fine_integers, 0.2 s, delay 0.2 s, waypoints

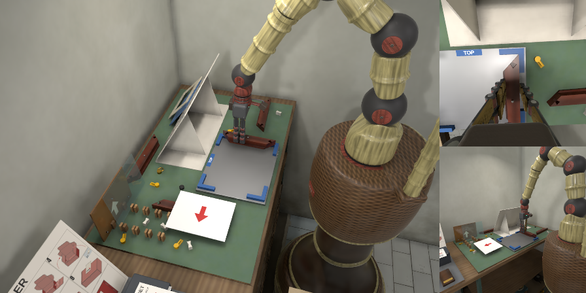R 445 -215 73, 2 -1 -100, -35 -94 1, 31. Base. Camera 576 845 1035, -3 -72 -69, -100 7 -3
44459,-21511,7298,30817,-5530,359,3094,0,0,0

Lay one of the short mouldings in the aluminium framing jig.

44687,-21615,7443,30848,-5326,402,0,3,-6,-1
